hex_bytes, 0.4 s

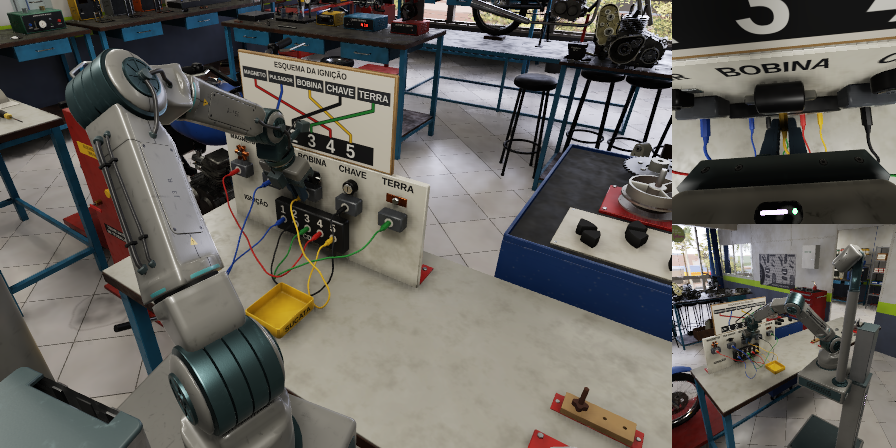R -93 531 968, 25 90 36, 82 0 -58, 11. Base. Camera 714, -1 54 84, 100 1 0

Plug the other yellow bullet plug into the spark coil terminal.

7FB7FD7FF7F28067EEC7F7FB800801
